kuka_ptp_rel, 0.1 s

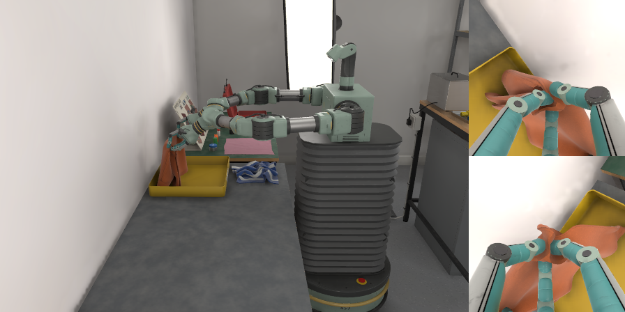R joints 90 11 -94 55 -150 63 45, 818 -82 913, 80 -1 -60, -60 1 -80, 4, tips 0 -10 144, 5 5 145, -12 4 143. L joints 89 15 -90 58 -151 62 41, 820 117 913, 80 0 -60, 60 0 80, 14, tips 0 13 144, -7 -1 143, -24 -6 144. Torso joints 248. Base. Camera 452 1816 1542, 4 -93 -37, -100 -4 -2

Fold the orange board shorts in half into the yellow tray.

R: PTP_REL {A1 -0.03, A2 0.74, A3 -0.43, A4 2.10, A5 -0.31, A6 1.14, A7 0.58}
R: GRIP(9.9)
L: PTP_REL {A1 -0.14, A2 0.93, A3 -0.28, A4 2.26, A5 -0.34, A6 1.09, A7 0.72}
L: GRIP(9.6)
